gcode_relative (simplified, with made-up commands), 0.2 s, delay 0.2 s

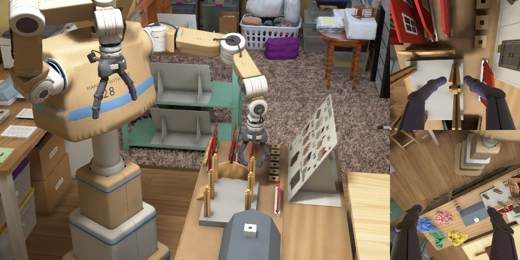R 336 -234 535, 0 0 -100, 0 100 0, 126, tips 0 -74 146, 0 74 147. L 453 309 128, -2 -1 -100, 87 49 -2, 33, tips 0 25 146, 0 -24 146. Base. Camera 1390 -1187 1181, -56 69 -46, 78 62 -1

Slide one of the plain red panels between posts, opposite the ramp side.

T2 G91 G1 X0.2 Y0.3 Z16.9 A0.0 B0.0 C0.0 S33.2
